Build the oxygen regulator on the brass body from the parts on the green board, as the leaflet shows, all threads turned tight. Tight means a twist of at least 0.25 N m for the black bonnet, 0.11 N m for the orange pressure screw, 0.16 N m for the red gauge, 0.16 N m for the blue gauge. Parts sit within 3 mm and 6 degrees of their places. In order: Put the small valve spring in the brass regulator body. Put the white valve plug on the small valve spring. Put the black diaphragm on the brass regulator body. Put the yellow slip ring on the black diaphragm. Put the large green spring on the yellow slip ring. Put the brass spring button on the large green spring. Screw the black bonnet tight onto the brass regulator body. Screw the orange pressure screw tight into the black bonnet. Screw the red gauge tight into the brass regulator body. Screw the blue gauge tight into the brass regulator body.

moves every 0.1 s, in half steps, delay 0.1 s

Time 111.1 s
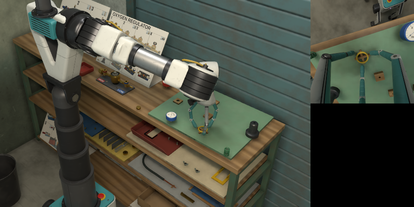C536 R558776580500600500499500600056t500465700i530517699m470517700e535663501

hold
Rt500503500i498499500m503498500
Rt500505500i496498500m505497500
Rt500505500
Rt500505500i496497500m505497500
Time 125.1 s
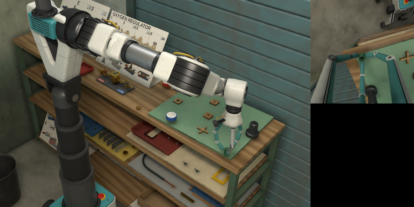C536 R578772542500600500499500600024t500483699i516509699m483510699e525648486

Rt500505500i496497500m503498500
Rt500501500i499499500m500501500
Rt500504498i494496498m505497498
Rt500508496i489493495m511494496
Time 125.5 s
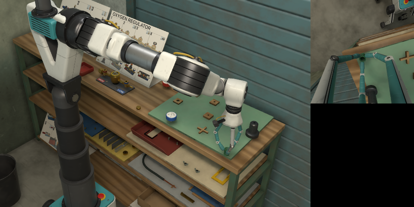C536 R578772542500600500499500600020t500485700i514509700m484509699e525648486

R497494500t500511496i486492494m514492495
R496478502
R492460506m514492495
R473448529
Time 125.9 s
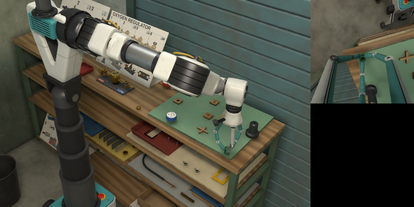C536 R578771542500600500499500600017t500487698i513507699m485509699e525647485

R449448554
R424460580
R413470594
R406480601i486494495
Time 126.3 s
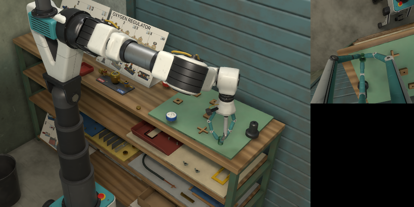C536 R570764551500600500499500600017t500487698i513507699m485509699e524646484

R404484604
R404484604
R402484606
R404484604
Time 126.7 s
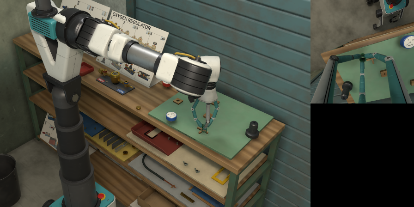C536 R555761568500600500499500600017t500487698i513508699m485509699e527650488

R404484604
R402484603
R404484604e537554571
R404484604e538552582
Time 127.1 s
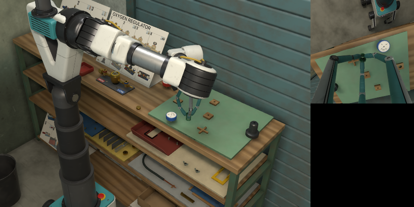C536 R539759585500600500499500600017t500487698i513508699m485509699e533658497

R404484604e537552592
R402484606t500508498i486494495
R404484604
R404484604
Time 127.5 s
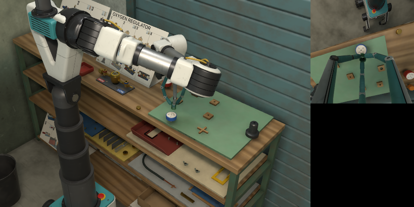C536 R524757603500600500499500600017t500487699i513508699m484509699e540668512

R402484603
R402484603
R404484604
R404484604e496538638
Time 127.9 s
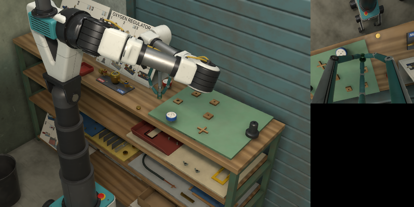C536 R508755620500600500499500600017t500487699i513508699m484509699e543678534

R404484604
R404484604
R402484603
R401484605
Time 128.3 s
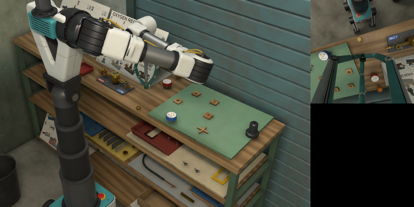C536 R493753638500600500499500600017t500487699i513508699m484509699e542685558

R402484603i486495495m515493495
R402484603
R402484603
R404484604e438498623
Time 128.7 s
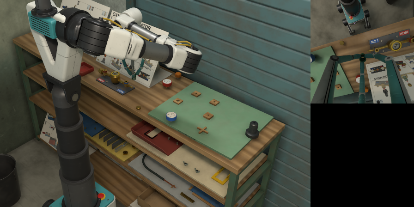C536 R477750655500600499499501600017t500487699i512509699m484509699e534689581

R404484604
R405486603
R407492597
R428514573
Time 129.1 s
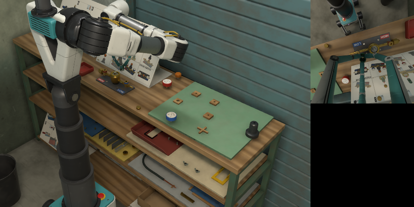C536 R462748672500600499499501600017t500487699i512509699m484509699e523688602

R453536546
R476540522
R489532509
R496518502
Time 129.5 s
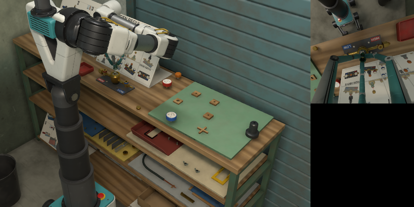C536 R454753680500600499499501600017t500487699i512509699m484509699e514690611

hold
Rt499507498i486494495m516494495
hold
hold
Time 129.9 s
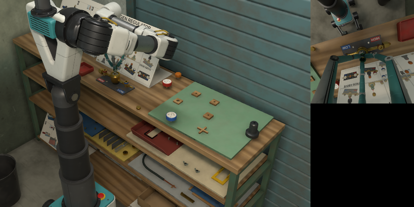C536 R454755680500600500499500600018t500487699i512508699m485509699e513691611

hold
R496500499
R494502498
R494504498
R494506498
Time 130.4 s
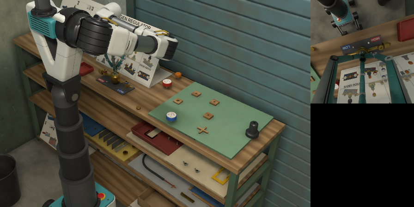C536 R454755680500600500499500600018t500487699i513508699m485509699e513691611

R495508496
R497510497
R497512497
R497512500
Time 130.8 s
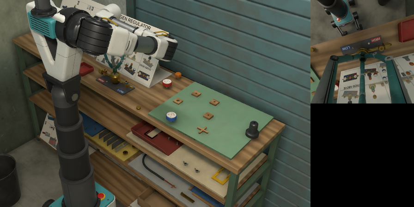C536 R454757680500600500499500600018t500487699i513508699m485509699e513692610

R497512500
R497512500
hold
hold
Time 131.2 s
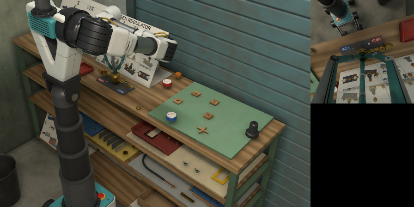C536 R454759680500600500499500600018t500487699i513508699m485509699e513693610

hold
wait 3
Ri486495495m515492494
R498500499
hold
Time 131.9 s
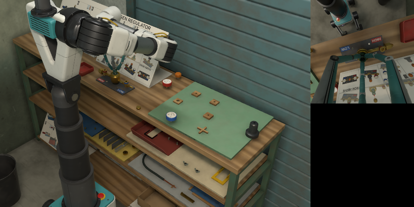C536 R454760680500600500499500600018t500487699i513508699m485509699e513693610

hold
R496498499
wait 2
Rt500503499i493497498m508497498
Rt500501500i500500501m500500501
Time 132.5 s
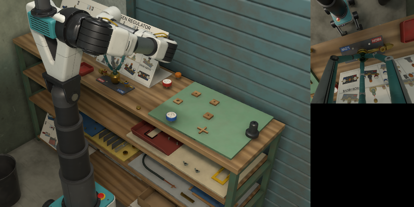C536 R454760680500600500499500600018t500487699i513508699m485509699e513693610

Rt500499500i501500500m499500500
Rt500498500i501501500m499500500
Rt500498500i501501499m499501499
Rt500497500i502501500m498501500
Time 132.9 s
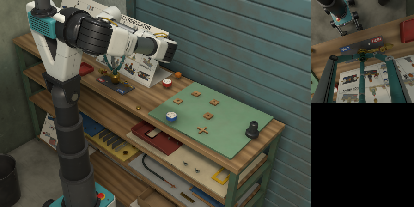C536 R454760680500600500499500600022t500485699i515509700m483510699e513693610

Rt500494500i504502500m496503500
Rm497502500
Rt500496500i503501500m499500500
Rm501499500
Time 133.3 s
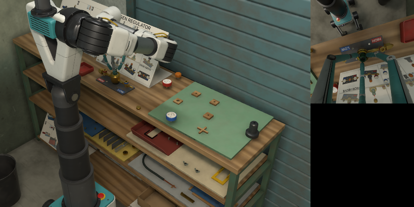C536 R454760680500600500499500600032t500478699i519511700m480512699e513693610

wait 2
R497480500t500498500i502501500m499501500
R501462496
R514454475
R527462447
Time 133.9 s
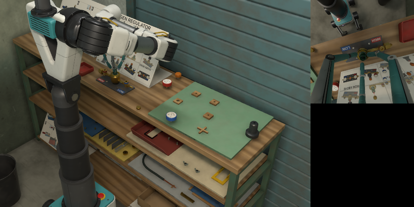C536 R454757680500600500499500600035t500476699i521512700m480512699e513693610

R544482417
R555502398e568502411
R562516387
R563522383
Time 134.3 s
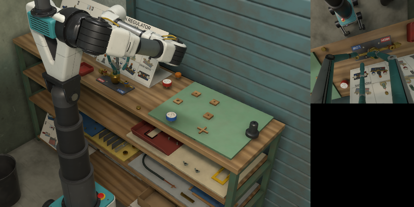C536 R462754666500600501499499600036t500476699i521512700m479512699e521692601

R563524383
R563524383
R563524383
R563524383
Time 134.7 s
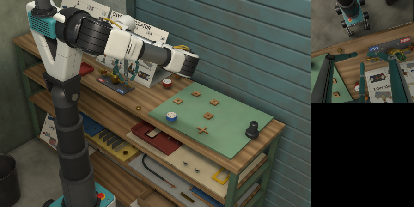C536 R471758649500600501499499600036t500476699i521512700m479512699e532693581

R560528386
R557532393
R541546424
R523556454e503502437
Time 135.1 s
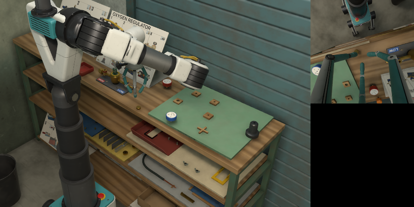C536 R483763628500600501499499600036t500476699i521512700m479512699e538692558

R507554482
R500542494
R498524499
hold
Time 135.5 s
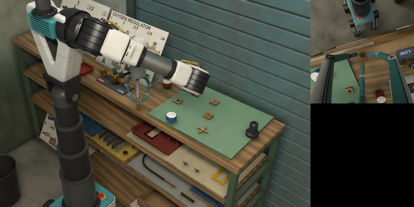C536 R485771625500600500499500600036t500476699i521512700m479512699e538693551

hold
hold
hold
R497510500
R497522500
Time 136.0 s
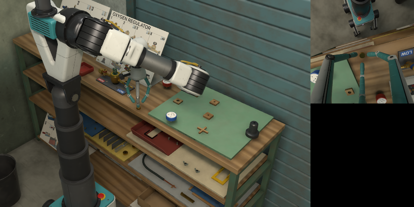C536 R485773625500600500499500600036t500476699i521512700m479512699e538694551

R497530500
R497530500
R497524500
R497518500
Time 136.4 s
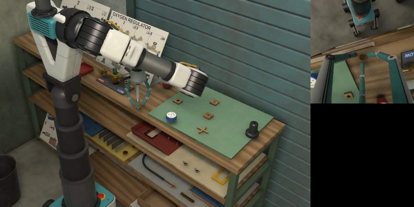C536 R485777625500600500499500600036t500476699i521512700m479512699e537696551

R497510500
R497504500
hold
hold
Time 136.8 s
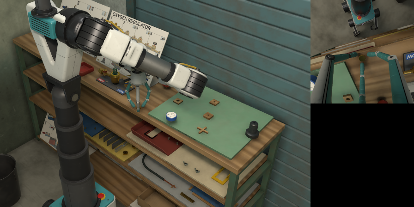C536 R485779625500600500499500600036t500476699i521512700m479512699e536697550

hold
Rt500504500i496497500m504498500
hold
Rt500504500i496497500
Rt500504500i495498500m503498500
Rt500504500i495498500m503498500
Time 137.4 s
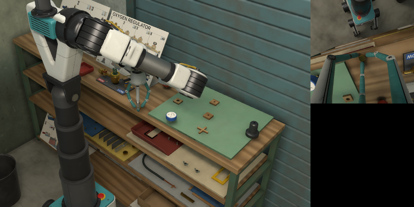C536 R485779625500600500499500600028t500479699i518510700m483510699e536697550

Rt500504500i495498500m503498500
Rt500504500i500499500m504498500
Rt500502499i496498498m503498499
Rt500505498i491495496m508495497
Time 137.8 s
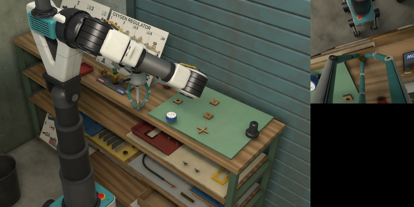C536 R485779625500600500499500600020t500484700i514508700m485509700e536697550

Rt500507497i489494496m509494496
R497488500
R497470500m509495497
R488448514
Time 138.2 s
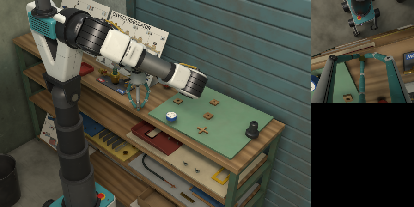C536 R485779625500600500499500600018t500484699i513507699m486508699e536697550

R475434539
R457430569
R444434594e487494615
R436440606
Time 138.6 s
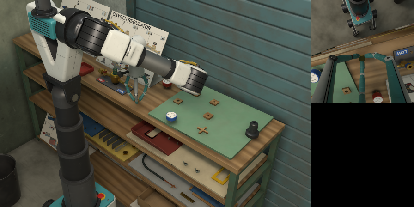C536 R482770630500600501499499600018t500485699i513508699m486508699e537695557

R435442613
R433444613
R433444613
R433444613
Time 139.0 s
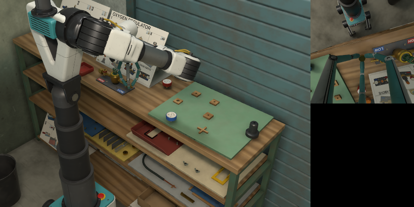C536 R472761648500600500499500600018t500485699i513508699m486508699e532695579

R433444613
R434444612
R434446612e441460607
R443466596e454448592
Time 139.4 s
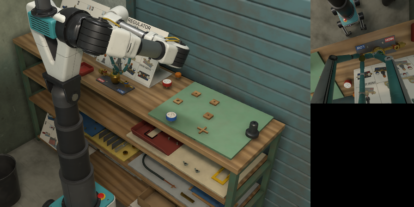C536 R462752667500600499499501600018t500485699i513508699m486508699e522692600

R459502567e470460561
R476528537e484482528
R490532515
R496522505
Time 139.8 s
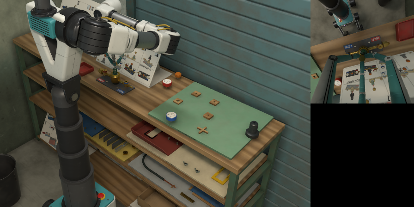C536 R454750680500600499499501600018t500485699i513508699m486508699e515685612

R497512500
hold
Ri491495497m510495496
hold
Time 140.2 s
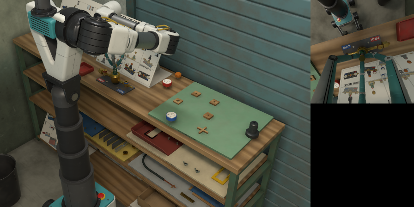C536 R454753681500600500499500600018t500485699i513508699m486508699e515686612

hold
R496502499
R494506498
R494510498
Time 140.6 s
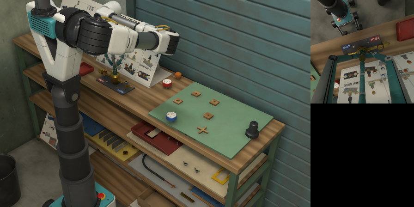C536 R454754681500600500499500600018t500485699i513508699m486508699e515686612

R496510499
R496510499
R497510500
R497508500
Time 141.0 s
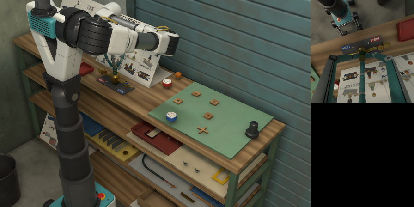C536 R454755680500600500499500600018t500485699i513508699m486508699e515687612

hold
hold
hold
Rt500504499i492497498m507496498
Rt500501499i497499499m502499499
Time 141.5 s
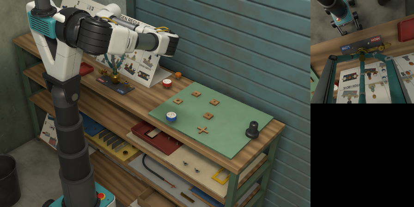C536 R454757680500600500499500600018t500485699i513508699m486508699e514688612

Rt500499500i501500500m499500500
Rt500499500i501500500m499501500
Rt500498500i502501500m499501500
Rt500498500i502501500m498501500
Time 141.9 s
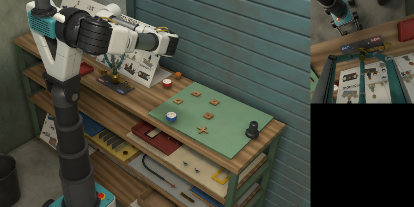C536 R454757680500600500499500600022t500483699i514508699m484509699e514688612

Rt500498500i502501500m498501500
Rt500498500i503502500
Rt500498501
Rt500498501i502501500m499500500
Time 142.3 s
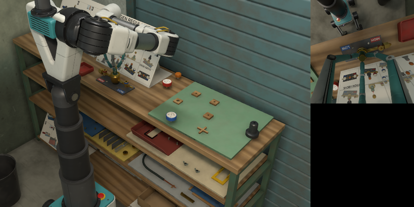C536 R454757680500600500499500600028t500480699i517510699m482511699e514688612

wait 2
R498478499500496500500t500494500i505503500m495503500
R502460494500492500500t500490500i509505500m491505500
R529450478500480500500
R560456457500470500500i504502500
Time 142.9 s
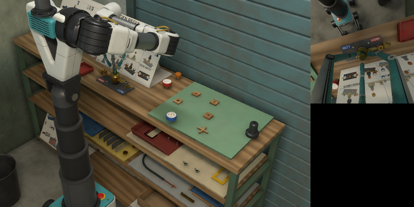C536 R454755680500600500498500600037t500475700i522512700m479512699e515686612

R590470437500462500500
R607484426498460499500
R615492420498460499500
R615494420498460499500
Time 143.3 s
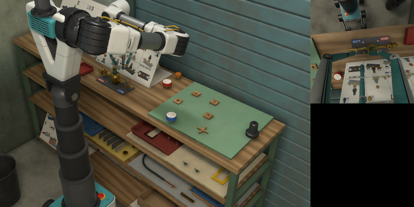C536 R467749672500600501478499598050t500469700i527515700m473516699e526682601

R615496420498460499500
R615496420498460499500e563468380
R615496420498458499500e555464379
R615496420500458500500e547464377
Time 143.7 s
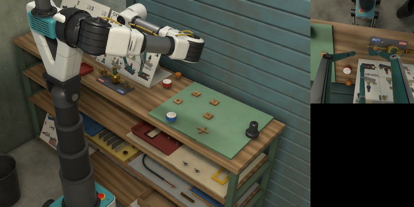C536 R487748658500600500457500590050t500469700i527515700m473516699e538678582

R615498420497460500500e540464376
R615496420497460500500
R615496420498460499500
R615496420500460500500
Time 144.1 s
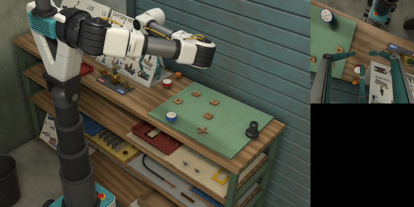C536 R506748645500600500437500577050t500469700i527515700m473516699e545672562

R615496420500460500500
R615496420500460500500
R615496420498458499500
R615496420500458497500
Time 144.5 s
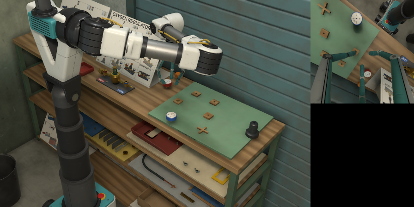C536 R526748632499600500421499561050t500469700i527515700m473516699e547668543

R615496420500458497500
R615496420500460500500
R617496421500460500500e487468426
R618496419500460500500
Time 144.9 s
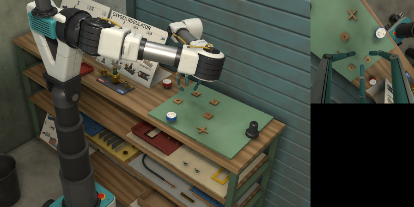C536 R543748620500600500410500543050t500469700i527515700m473516699e545663528

R615494420500458497500
R615494420500458497500
R615494420500458497500
R615496420500460500500
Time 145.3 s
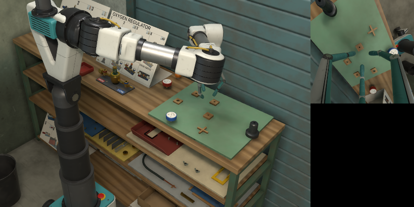C536 R563748607499600500402499521050t500469700i527515700m473516699e543659518

R617496418500460500500
R615496420498460499500
R617494418500460497500
R615494420500458497500
